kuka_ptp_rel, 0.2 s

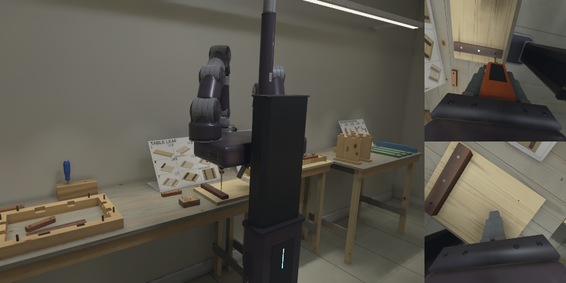R joints 24 23 82 75 113 25 -1, 343 -220 904, 29 29 -91, 71 -71 0, 0. L joints -48 35 7 128 2 10 136, 267 -41 1053, 0 -1 -100, -100 0 0, 46. Torso joints 886. Base. Camera -877 774 1414, 82 -54 -20, -55 -84 2

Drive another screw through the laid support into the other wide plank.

R: PTP_REL {A1 -0.03, A2 0.09, A3 -0.09, A4 -0.02, A5 -0.04, A6 -0.02, A7 0.08}
R: GRIP(0.3)
L: PTP_REL {A1 0.06, A2 0.04, A3 0.00, A4 -0.07, A5 0.06, A6 0.05, A7 -0.12}
L: GRIP(36.4)
